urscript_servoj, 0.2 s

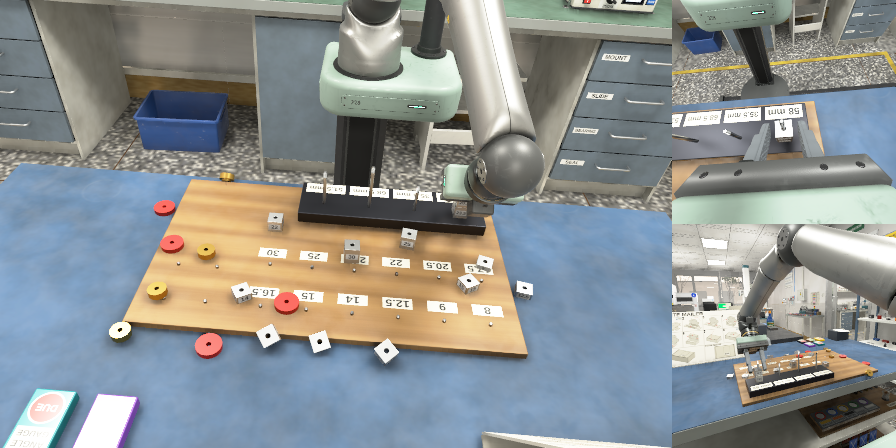R joints -13 56 3 72 8 94 14, 506 169 80, -69 0 -73, 0 100 0, 38. Torso joints 505. Base. Camera 1186 -27 579, -76 -2 -65, -6 100 5
servoj([-0.2338, 0.9798, 0.0578, 1.2601, 0.1464, 1.6373, 0.2386])
rq_move(166)
set_torso([0.505])
set_base([0.000, 0.000, 0.0000])

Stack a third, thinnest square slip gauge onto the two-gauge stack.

servoj([-0.2294, 0.9759, 0.0578, 1.2428, 0.1451, 1.6471, 0.2347])
